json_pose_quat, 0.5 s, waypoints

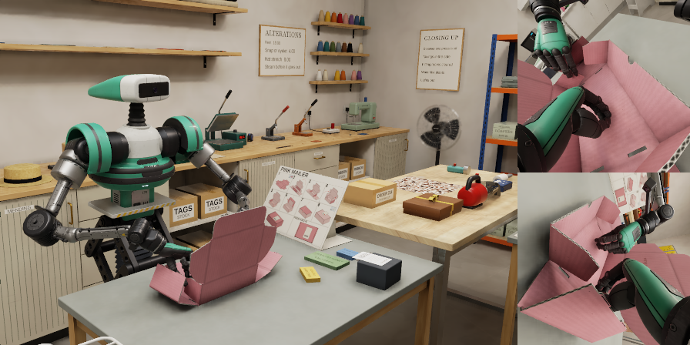R 474 -123 62, 53 3 -85, 1 100 5, 0, tips 14 37 124, 24 50 125, 7 50 125, -10 41 58, -21 40 53. L 442 42 16, 1 -1 -100, 2 100 -1, 0, tips 16 -42 122, 23 -53 124, 6 -55 124, -10 -41 63, -22 -39 57. Base. Camera 1655 -1031 726, -68 70 -21, 72 70 1
{"right": {"position": [0.474, -0.123, 0.062], "rotation": [0.274, 0.012, 0.961, 0.021], "gripper": 0.000, "thumb": [0.014, 0.037, 0.124], "index": [0.024, 0.050, 0.125], "middle": [0.007, 0.050, 0.125], "ring": [-0.010, 0.041, 0.058], "little": [-0.021, 0.040, 0.053]}, "left": {"position": [0.442, 0.042, 0.016], "rotation": [0.004, 0.010, 1.000, -0.003], "gripper": 0.000, "thumb": [0.016, -0.042, 0.122], "index": [0.023, -0.053, 0.124], "middle": [0.006, -0.055, 0.124], "ring": [-0.010, -0.041, 0.063], "little": [-0.022, -0.039, 0.057]}, "base": [0.000, 0.000, 0.000]}

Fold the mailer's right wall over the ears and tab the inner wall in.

{"right": {"position": [0.463, -0.123, 0.049], "rotation": [0.292, 0.013, 0.956, 0.021], "thumb": [0.016, 0.049, 0.120], "index": [0.022, 0.046, 0.123], "middle": [0.006, 0.045, 0.122], "ring": [-0.010, 0.043, 0.056], "little": [-0.021, 0.041, 0.051]}, "left": {"position": [0.441, 0.047, 0.004], "rotation": [0.001, 0.010, 1.000, 0.004], "gripper": 0.001, "thumb": [0.015, -0.040, 0.124], "index": [0.023, -0.055, 0.125], "middle": [0.006, -0.056, 0.124], "ring": [-0.010, -0.041, 0.062], "little": [-0.021, -0.040, 0.057]}}
